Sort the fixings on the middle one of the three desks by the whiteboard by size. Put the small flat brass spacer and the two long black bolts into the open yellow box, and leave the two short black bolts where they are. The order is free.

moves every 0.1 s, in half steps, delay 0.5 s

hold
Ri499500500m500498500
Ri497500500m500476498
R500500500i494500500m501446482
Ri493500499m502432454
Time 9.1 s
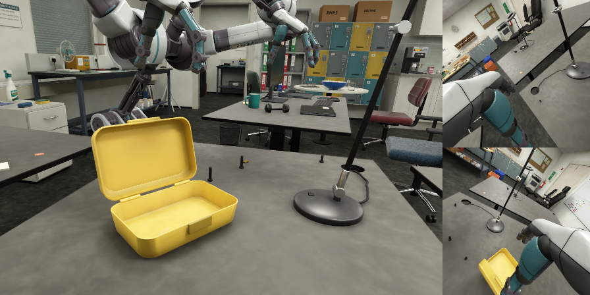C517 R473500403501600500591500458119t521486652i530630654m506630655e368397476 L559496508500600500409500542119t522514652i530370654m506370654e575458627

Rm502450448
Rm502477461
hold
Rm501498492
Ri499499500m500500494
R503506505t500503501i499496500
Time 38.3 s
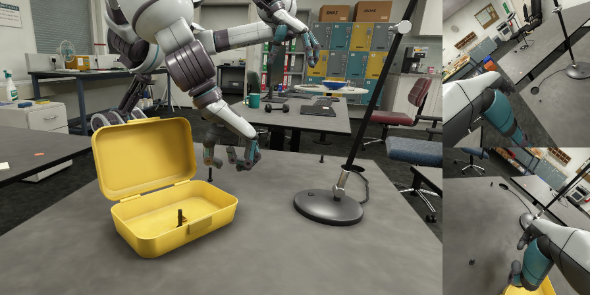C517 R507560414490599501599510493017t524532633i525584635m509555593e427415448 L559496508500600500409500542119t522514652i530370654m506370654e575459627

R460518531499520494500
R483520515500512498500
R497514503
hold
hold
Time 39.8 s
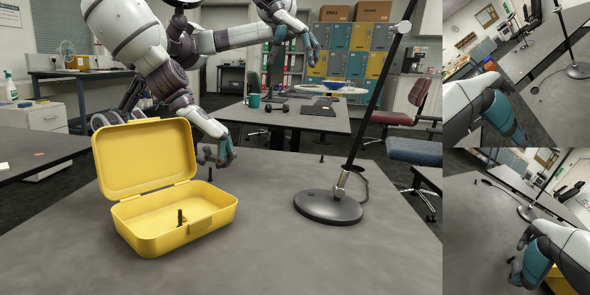C517 R495570432500600500591500458013t524535633i526582635m509555592e397427441 L559496508500600500409500542119t522514652i530370654m506370654e575459627

R500506500t500501500i500499500m501500501
R500504500t500501500m501500500
R500504500t500503499i500498499m500500498
Rt500499500i500500501m500500501
Rt500501500i500501501m500500501
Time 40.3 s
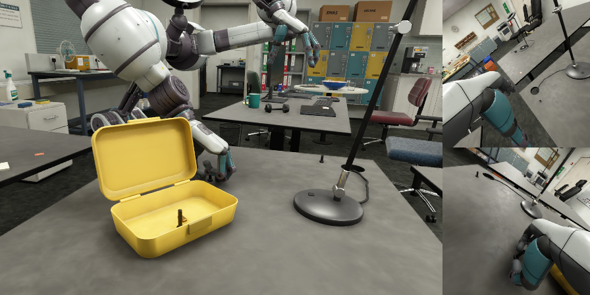C517 R495578433500600500591500458012t524535633i526580635m508554592e396437436 L559496508500600500409500542119t522514652i530370654m506370654e575459627

Rm500500502
Ri499503501
hold
Rt500502500i500499501
Rt500505500i500496501
hold
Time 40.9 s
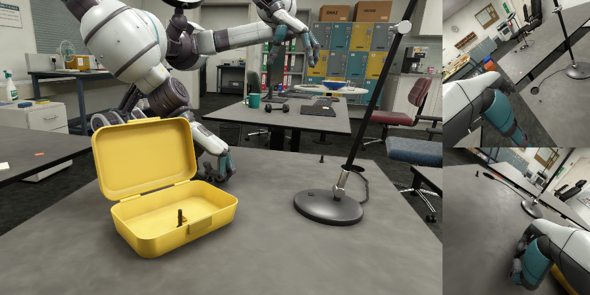C517 R495578432500600500591500458010t524537633i526578635m509554593e396437436 L559496508500600500409500542119t522514652i530370654m506370654e575459627

Rt500504500i501496500
Rt500503500i501496500
Ri501496500
Rt500503500i500496501
Rt500499499i499500500
Rt500501499i500499499m500500497
R498504500m500499496
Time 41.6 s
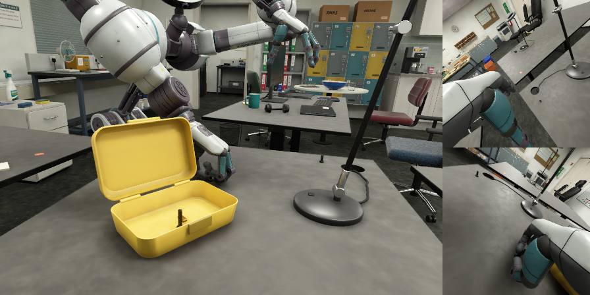C517 R495578432500600500591500458003t524542633i527575635m509554593e396437436 L559496508500600500409500542119t522514652i530370654m506370654e575459627

Rt500503499i500497499
Rm500500496
Rm500500496
Rm500500496
Rm500500496
R500500500m500500496
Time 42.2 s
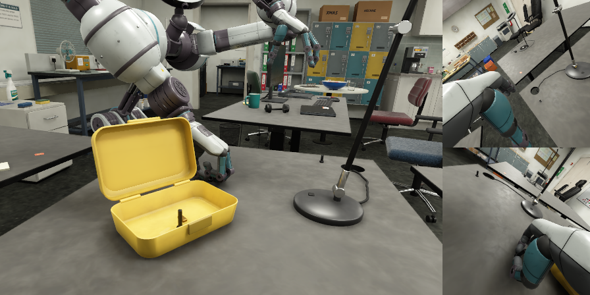C517 R495578432500600500591500458000t524542633i527572634m509554590e396437436 L559496508500600500409500542119t522514652i530370654m506370654e575459627

R500494500
R500488500t501503499m500501497
R500482500t500502500m500501499
R500478500m500501501
R500476500i500498500
